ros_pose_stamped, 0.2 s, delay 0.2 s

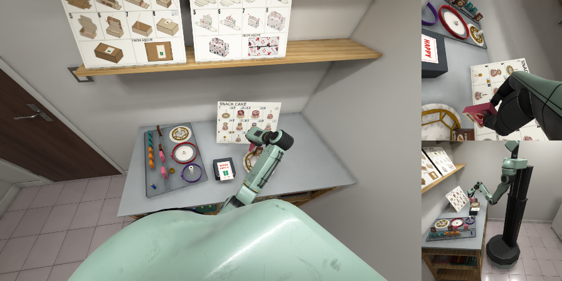R 279 -583 979, 3 -43 -90, 100 1 3, 3, tips 20 41 148, 22 73 150, 9 54 76, -14 51 67. Base. Head -43 52. Camera 85 -52 1641, 45 -42 -79, -68 -73 0
pose: {position: {x: 0.2792, y: -0.5829, z: 0.9786}, orientation: {x: 0.688, y: 0.691, z: -0.144, w: 0.168}}
gripper: {position: 0.0031}
thumb: {thumb_x: 0.0197, thumb_y: 0.0415, thumb_z: 0.1483}
index: {index_x: 0.0216, index_y: 0.0734, index_z: 0.1502}
middle: {middle_x: 0.0086, middle_y: 0.0539, middle_z: 0.0759}
ring: {ring_x: -0.0137, ring_y: 0.0513, ring_z: 0.0675}
base: {forward: 0.0000, left: 0.0000, turn_left: 0.000}
head: {pan: -0.749, tilt: 0.906}

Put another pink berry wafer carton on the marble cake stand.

pose: {position: {x: 0.2728, y: -0.5927, z: 0.9755}, orientation: {x: 0.696, y: 0.682, z: -0.151, w: 0.166}}
gripper: {position: 0.0004}
thumb: {thumb_x: 0.0217, thumb_y: 0.0505, thumb_z: 0.1463}
index: {index_x: 0.0220, index_y: 0.0643, index_z: 0.1477}
middle: {middle_x: 0.0085, middle_y: 0.0531, middle_z: 0.0765}
ring: {ring_x: -0.0137, ring_y: 0.0505, ring_z: 0.0680}
